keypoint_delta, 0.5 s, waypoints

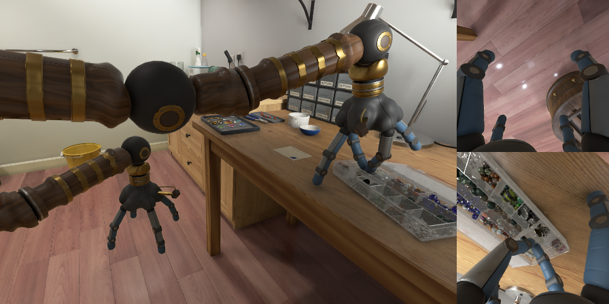R 341 255 560, 24 97 6, -23 0 97, 0, tips 0 -7 178, 133 0 167, 0 10 178, -135 0 167. L -264 554 684, 0 100 0, 65 0 -76, 195, tips 0 110 179, 110 0 179, 0 -110 179, -110 0 179. Camera 1051, 1 37 93, 100 -1 0

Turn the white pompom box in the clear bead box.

R500498510506499471492499529t500482501i512500491m500514501r489500491 L500499500
